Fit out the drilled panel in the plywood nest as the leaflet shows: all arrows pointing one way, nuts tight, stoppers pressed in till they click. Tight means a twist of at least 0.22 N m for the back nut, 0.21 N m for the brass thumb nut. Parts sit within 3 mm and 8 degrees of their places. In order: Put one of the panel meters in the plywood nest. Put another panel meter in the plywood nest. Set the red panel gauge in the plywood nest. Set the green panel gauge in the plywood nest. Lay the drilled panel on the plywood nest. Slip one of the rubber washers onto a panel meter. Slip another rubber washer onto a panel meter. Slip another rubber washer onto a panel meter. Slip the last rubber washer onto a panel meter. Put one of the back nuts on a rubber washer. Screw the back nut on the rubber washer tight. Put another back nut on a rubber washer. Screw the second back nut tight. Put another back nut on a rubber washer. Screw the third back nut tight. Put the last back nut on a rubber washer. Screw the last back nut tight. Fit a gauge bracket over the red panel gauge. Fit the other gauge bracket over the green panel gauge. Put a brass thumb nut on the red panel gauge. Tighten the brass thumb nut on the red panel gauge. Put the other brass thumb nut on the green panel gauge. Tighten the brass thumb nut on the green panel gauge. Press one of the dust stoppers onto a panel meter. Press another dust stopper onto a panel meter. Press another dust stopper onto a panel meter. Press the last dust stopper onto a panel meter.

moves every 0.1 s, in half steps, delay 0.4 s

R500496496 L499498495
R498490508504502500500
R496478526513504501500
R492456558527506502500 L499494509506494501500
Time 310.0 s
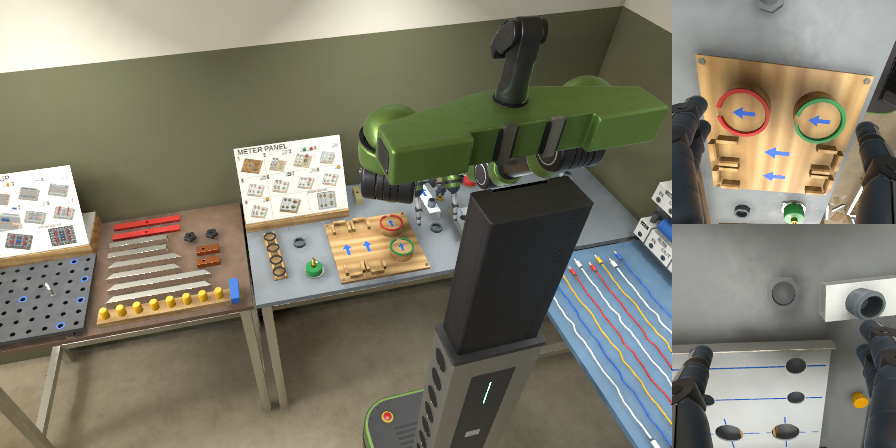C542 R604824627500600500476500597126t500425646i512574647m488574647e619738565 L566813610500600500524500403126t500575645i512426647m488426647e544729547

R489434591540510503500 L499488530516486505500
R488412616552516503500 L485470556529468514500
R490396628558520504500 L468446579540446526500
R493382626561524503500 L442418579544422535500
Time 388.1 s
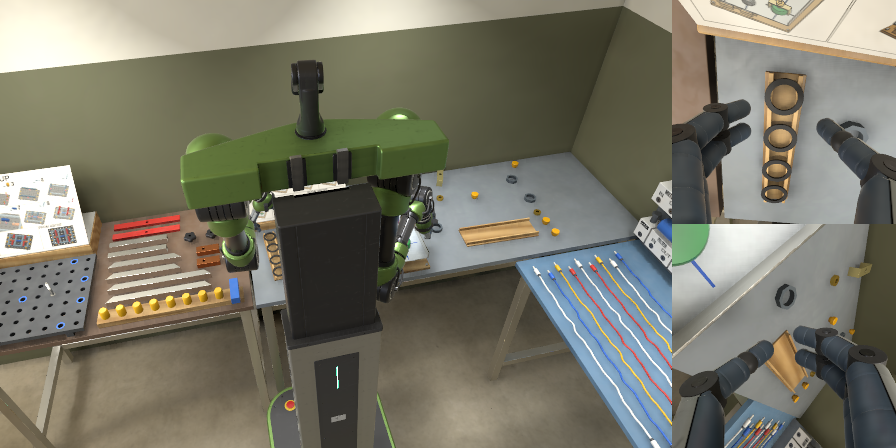C542 R583819594536571561514431571017t500482645i512517647m488517646e527788498 L429835614501600500596499527059t500538645i512463647m488463647e423783524

R516480465535586562500
R517480466532586565500
R516480468523586567500
R518480469518588568500
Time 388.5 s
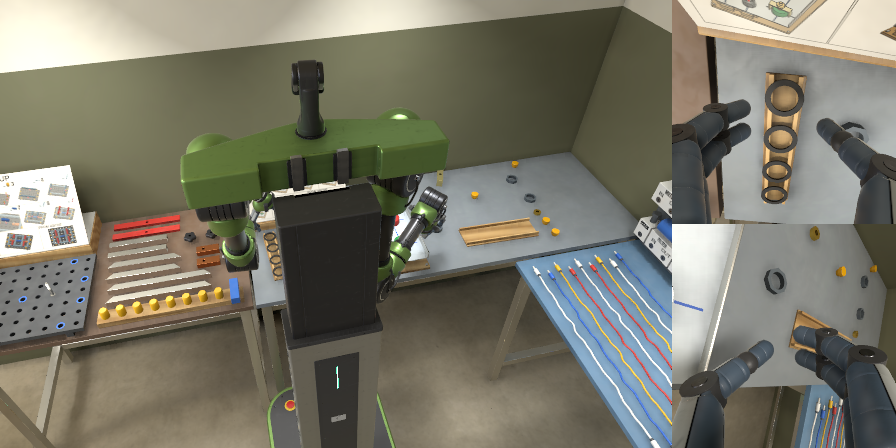C542 R585817589539571559559432542017t500482645i512517647m488517646e522787498 L429835614500600500596500527059t500538645i512463647m488463647e423783524

R517480471512590567500
R517480471507592567500
R515480470502592564500
R514480471499594562500
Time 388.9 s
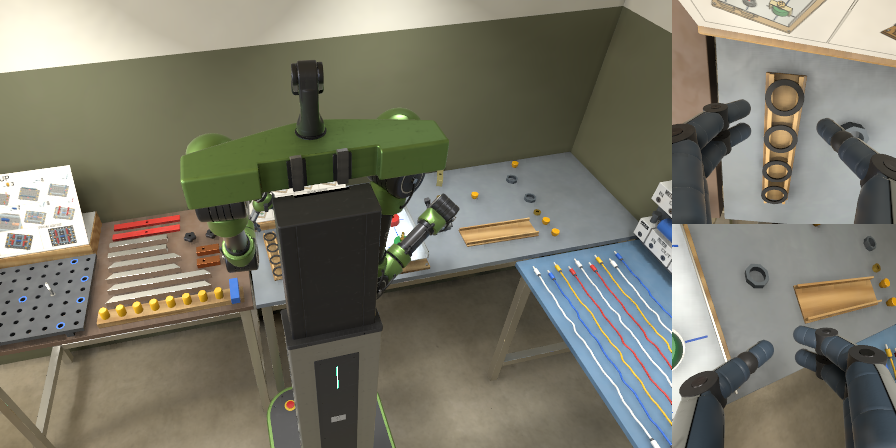C542 R588813583541575552591459488017t500482645i512517647m488517646e518787499 L429835614500600500596500527059t500538645i512463647m488463647e423783524

R514482471493596559500
R514482471488598556500
R514482471486600552500
R514480471484602546500
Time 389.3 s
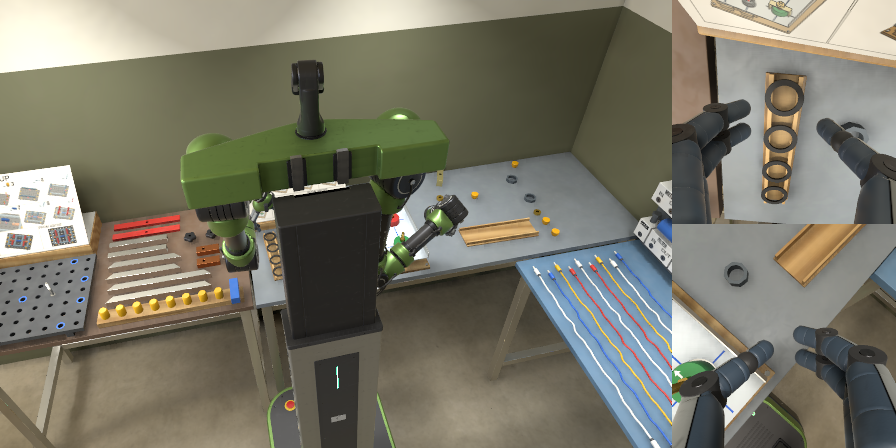C542 R591811579535585539585490448017t500482645i512517647m488517646e518787503 L429835614500600500596500527059t500538645i512463647m488463647e423783524

R513480473486600540500
R512482475486592531500
R509486480489576523500
R506490485491556516500
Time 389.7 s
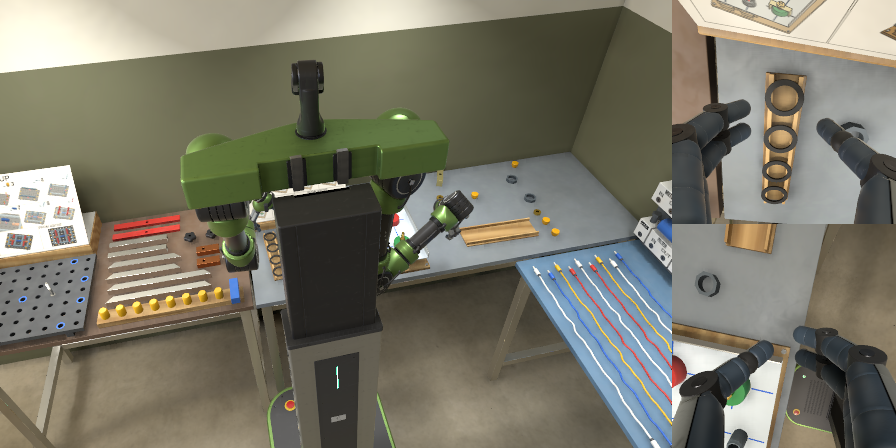C542 R593808574519597518540509409017t500482645i512517647m488517646e522788506 L429835614500600500596500527059t500538645i512463647m488463647e423783524

R503494490492534509500
hold
hold
R499498497499502502500
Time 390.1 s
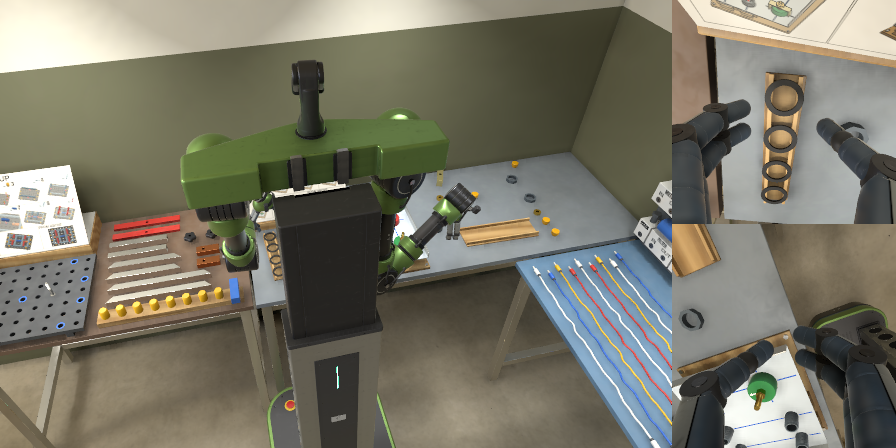C542 R595806570504600504489505401017t500482645i512517647m488517646e526789508 L429835614500600500596500527059t500538645i512463647m488463647e423783524

hold
hold
L498516499
L500536500502500501500
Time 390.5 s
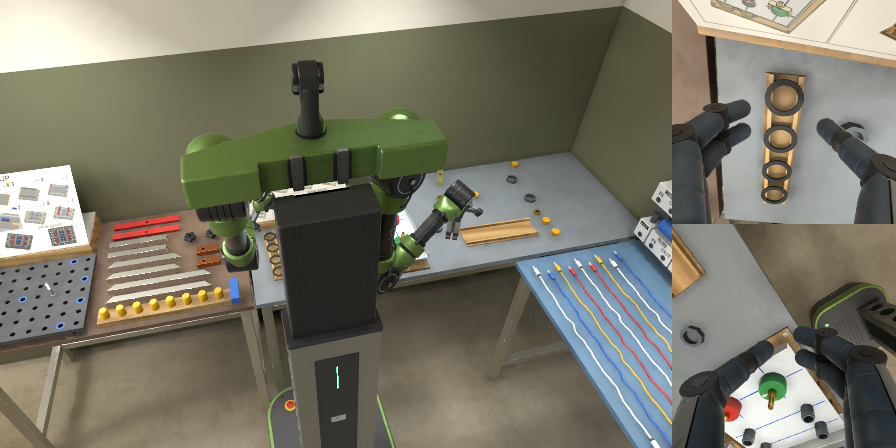C542 R596805569501600500474500403017t500482645i512517647m488517646e527789509 L429835614500600500596500527059t500538645i512463647m488463647e423783524

L499562502
L500576500
L500570500
L499554497
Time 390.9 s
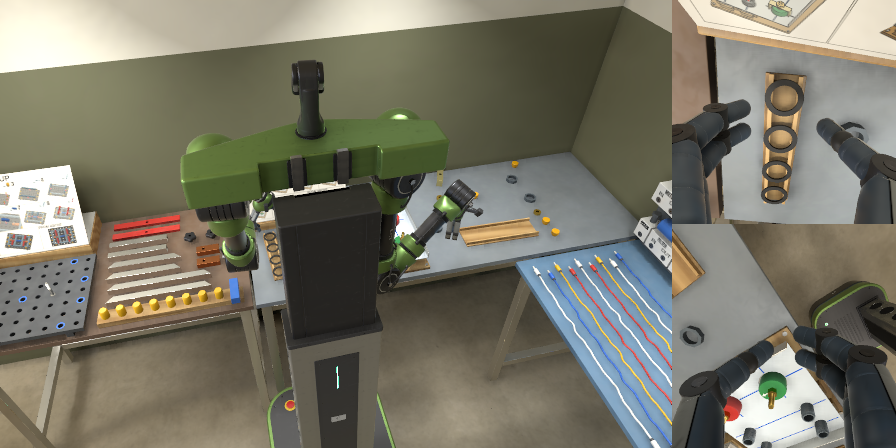C542 R596805569500600500473500404017t500482645i512517647m488517646e528789509 L429835614500600500596500527059t500538645i512463647m488463647e423783524

L499532497
hold
hold
hold
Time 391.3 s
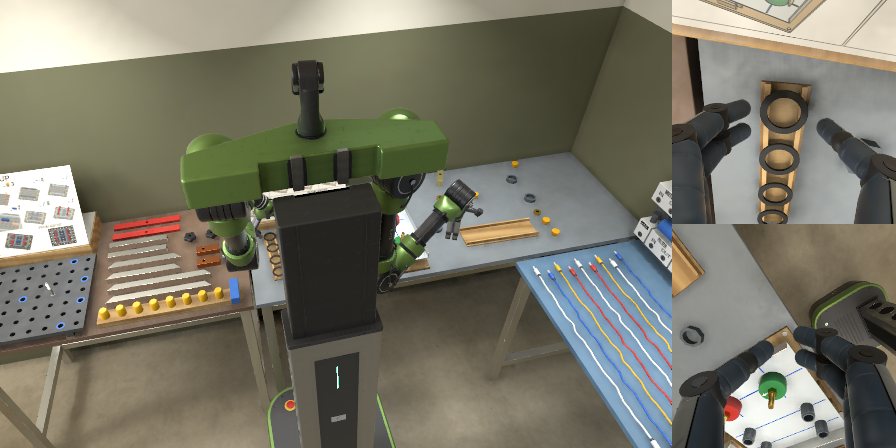C542 R596805569500600500473500404017t500482645i512517647m488517646e528789509 L429846615500600500596500527059t500538645i512463647m488463647e423783524

hold
Lt500495500i500505500m500505500
hold
Lt500495500i500505500m500505500
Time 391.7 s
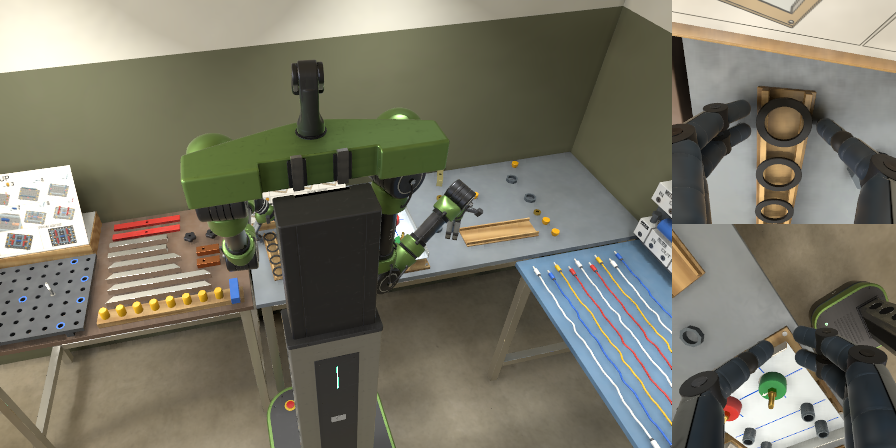C542 R596805569500600500474500404017t500482645i512517647m488517646e528789509 L429850615500600500596500527059t500538645i512463647m488463647e423783524

Lt500499500i500501500m500501500
Lt500491499i500507499m500507499
Lt500497500i500503500m500503500
Lt500491499i500507499m500507499
Lt500488497i500510498m500510498
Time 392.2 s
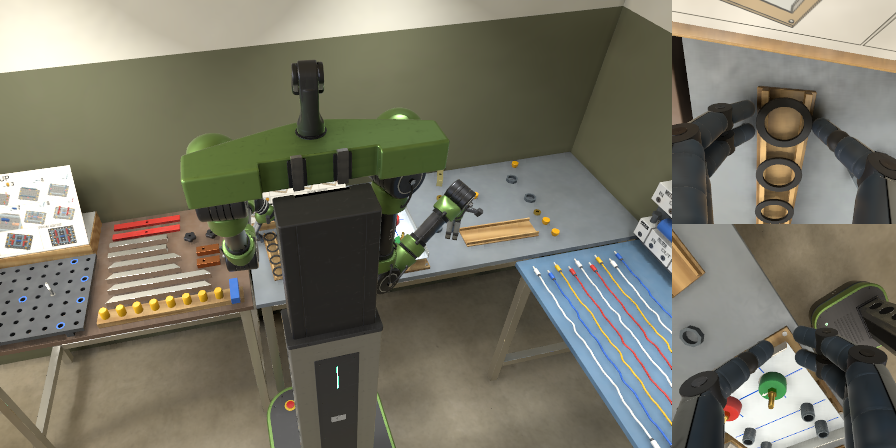C542 R596805569500600500474500404017t500482645i512517647m488517646e528789509 L429850615500600500596500527050t500534645i512467647m488467647e423783524

L498490499t500490497i500509498m500508498
L500476500t500491498
L500448500t500494499i500507499m500506499
L501416498t500495499i500506499m500505499
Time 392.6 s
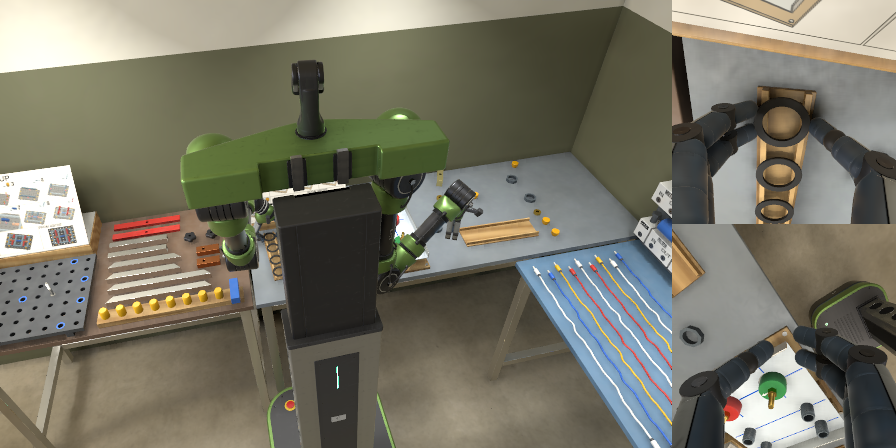C542 R596805569500600500474500404017t500482645i512517647m488517646e528789509 L429850615500600500596500527044t500531645i512469647m488470647e423783524

L514394499500504500500t500495499i500505499
L540388498500516500500t500495499m500504499
L578408502499530502500
L616440503497546501500
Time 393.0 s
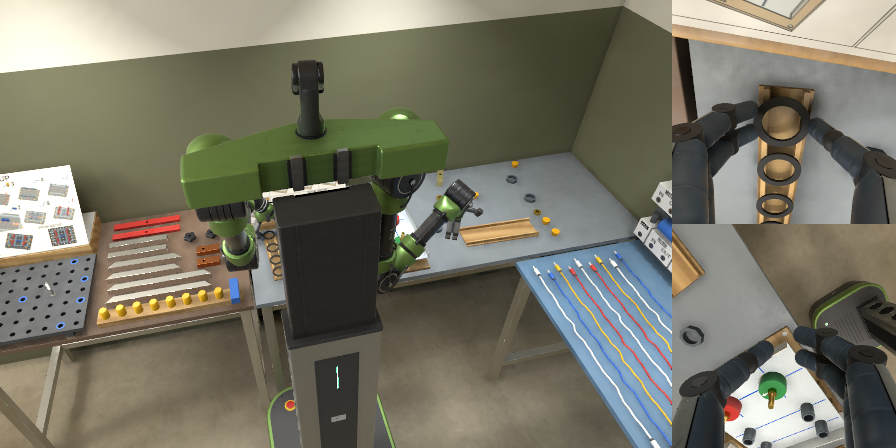C542 R596805569500600500474500404017t500482645i512517647m488517646e528789509 L429847615500600501596500527043t500530645i512470647m488470646e423783524

L644470503497556501500
L659488505498562499500
L664496506501564498500i500506499m500505499
L665496504501566498500
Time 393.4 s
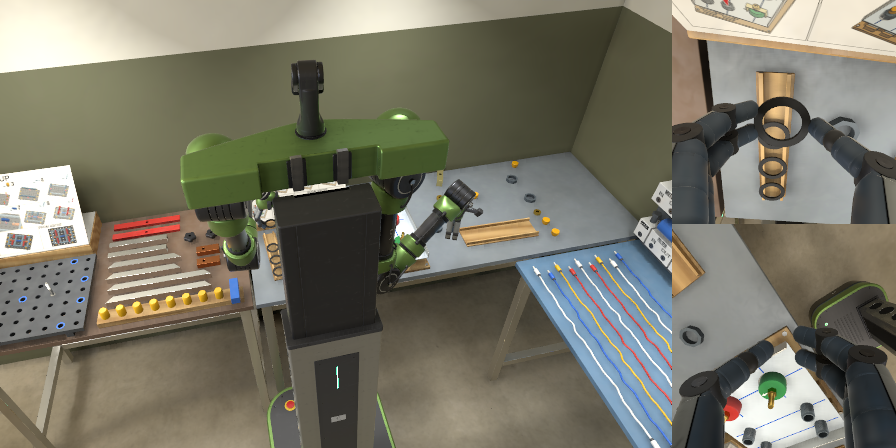C542 R596805569500600500474500404017t500482645i512517647m488517646e528789509 L434831615500600501598500521043t500530645i512470647m488470646e424782525

L665496504501566498500
L665496504498566499500
L656498503498562499500
L641500504499556497500
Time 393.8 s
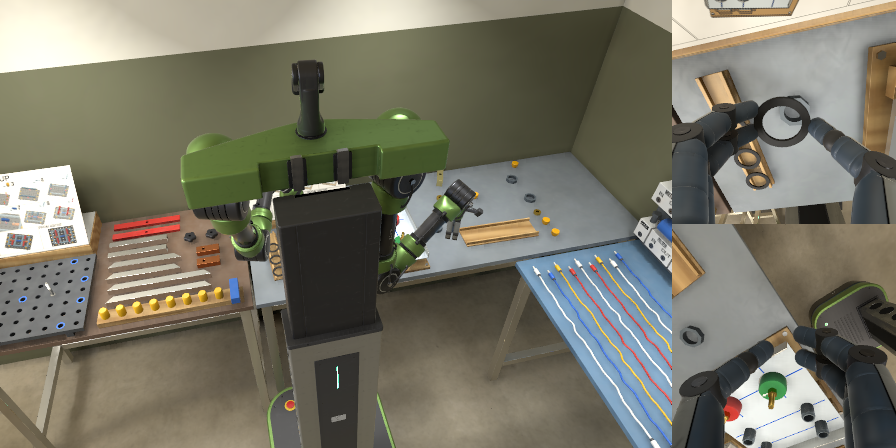C542 R596805569500600500474500404017t500482645i512517647m488517646e528789509 L458827616499600500599501489043t500530645i512470647m488470646e432779532

L611506500501544498500
L574512500501530498500
L540516498
hold
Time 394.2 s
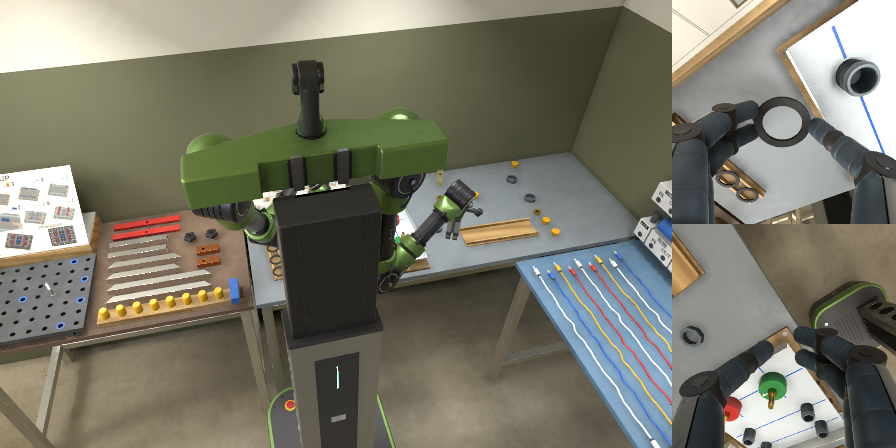C542 R596805569500600500474500404017t500482645i512517647m488517646e528789509 L484827617499600500589501454043t500530645i512470647m488470646e444771543

hold
hold
hold
hold
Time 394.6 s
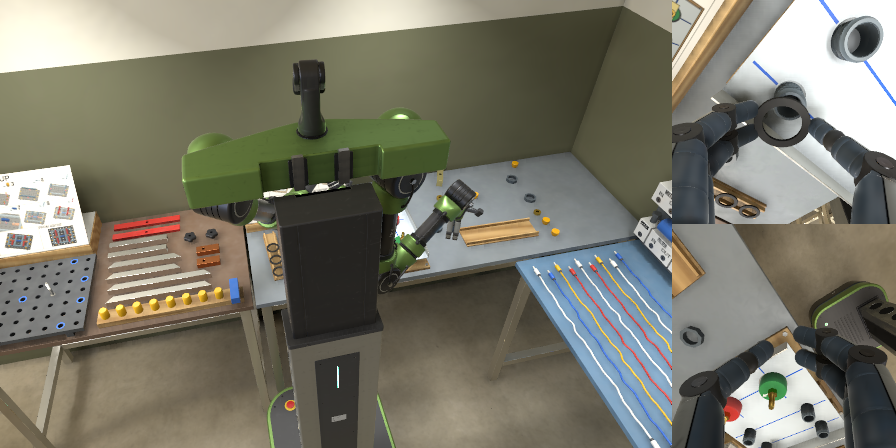C542 R596805569500600500474500404017t500482645i512517647m488517646e528789509 L499829618499600500578500437043t500530645i512470647m488470646e452764549

L501502498
L503504502
L505506503
L507508504
L505510503501502498500
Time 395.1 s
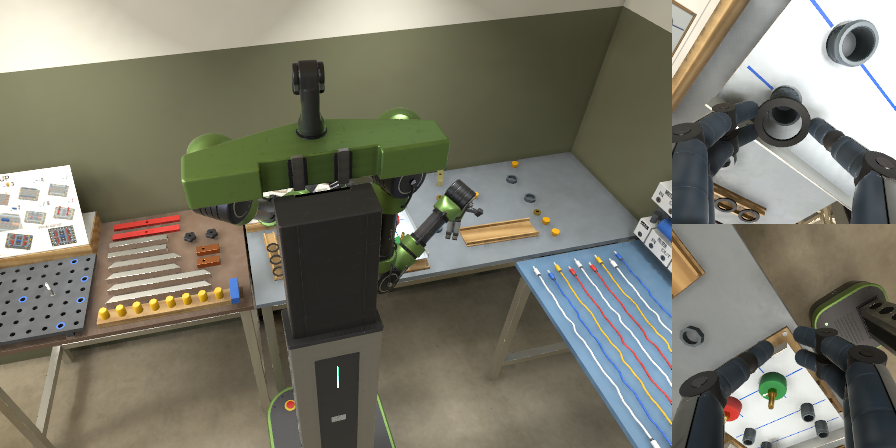C542 R596805569500600500474500404017t500482645i512517647m488517646e528789509 L500830618500600500578500437043t500530645i512470647m488470646e453763550

L503510499
L499512497
L499512497
L498512499
